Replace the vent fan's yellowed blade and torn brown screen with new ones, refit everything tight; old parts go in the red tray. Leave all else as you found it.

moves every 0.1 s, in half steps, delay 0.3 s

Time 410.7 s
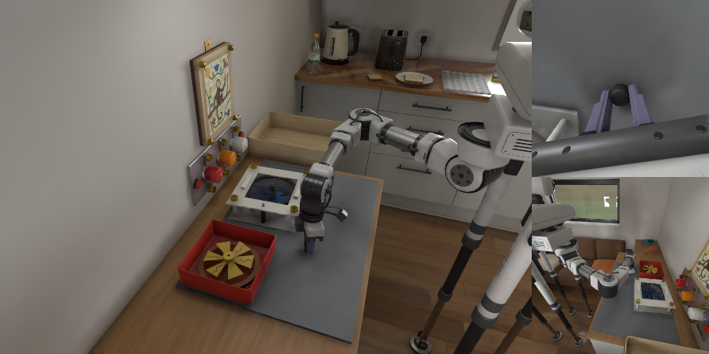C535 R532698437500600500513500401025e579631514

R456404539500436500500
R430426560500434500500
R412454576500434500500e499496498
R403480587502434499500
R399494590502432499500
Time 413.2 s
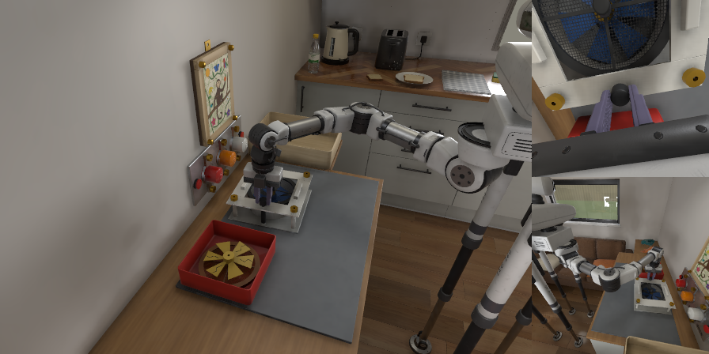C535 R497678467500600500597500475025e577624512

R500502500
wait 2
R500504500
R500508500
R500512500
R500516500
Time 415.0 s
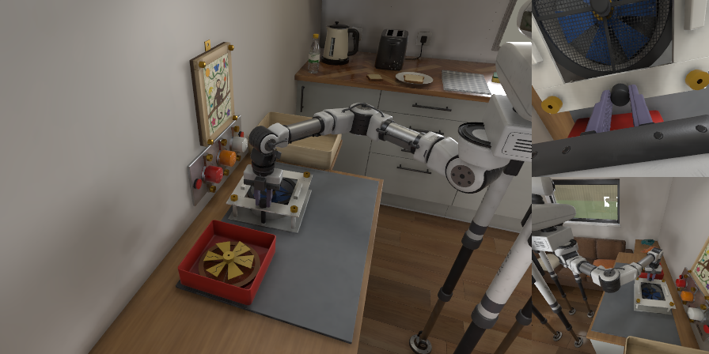C535 R498680467500600500597500475025e577625512

R500496500500500500540
R500496500500500500540
R500496500500500500540
R500496500500500500540
R500500500500500500535
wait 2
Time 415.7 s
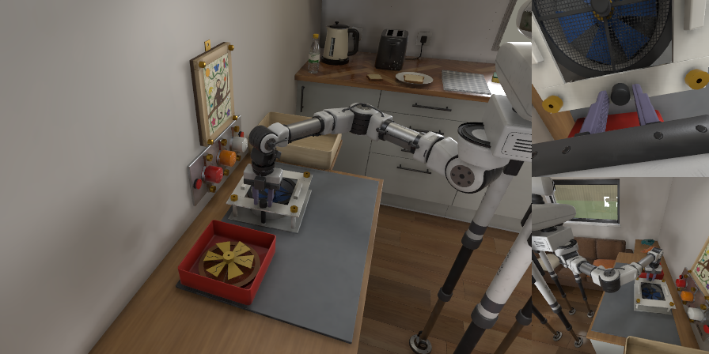C535 R497680467499600500597500475042e577625512

R500500500
hold
hold
R502484499
R504458499
R518434497
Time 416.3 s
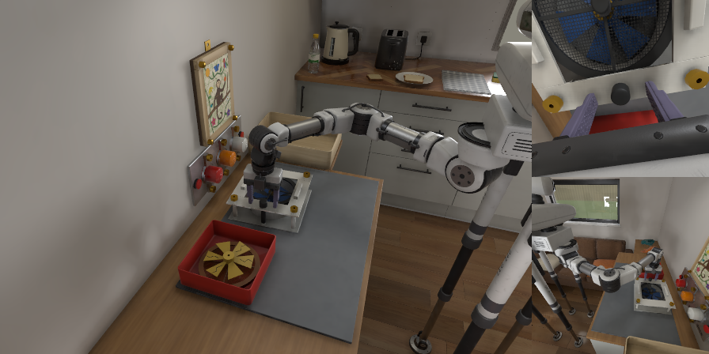C535 R497680467500600500597500475070e577625512

R540424494
R559424490
R574430486500500497500
R575440488
R566450489e542450517
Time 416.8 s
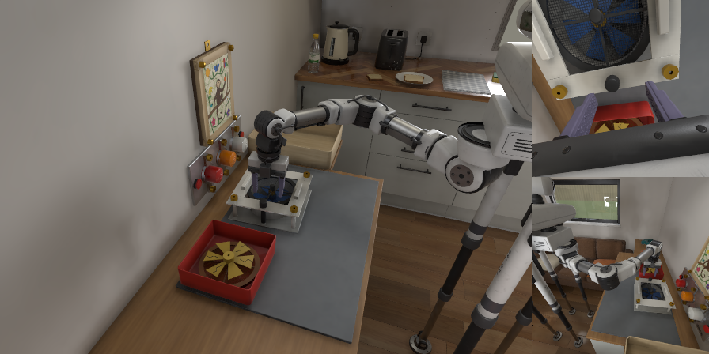C535 R503666466499600500597501475070e579619513

R546466492e533458511
R524484495e514476502
hold
R498502501500500500500
hold
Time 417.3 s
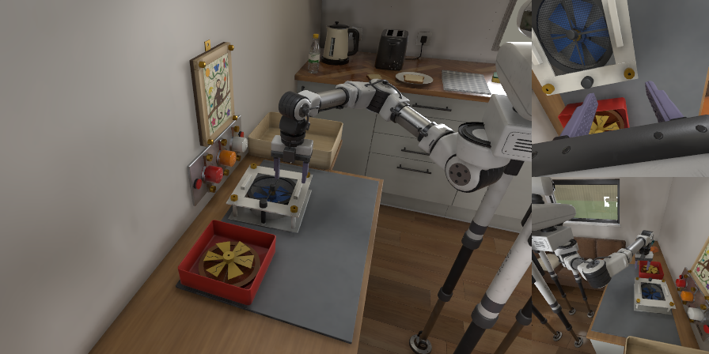C535 R518653464500600500597500475070e589608518

hold
hold
hold
hold
hold
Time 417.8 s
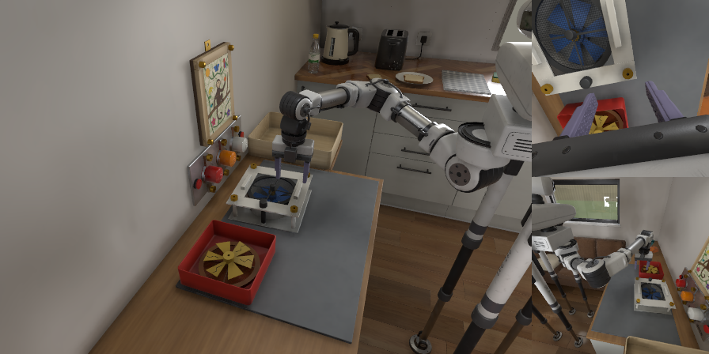C535 R518653464500600500597500475070e590607518

hold
hold
hold
hold
hold
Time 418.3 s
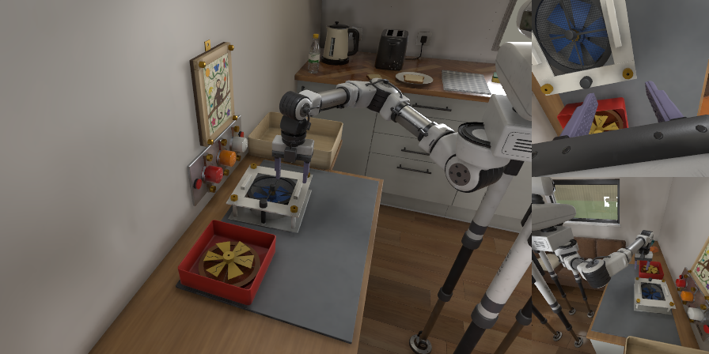C535 R518653464500600500597500475070e590607518

done
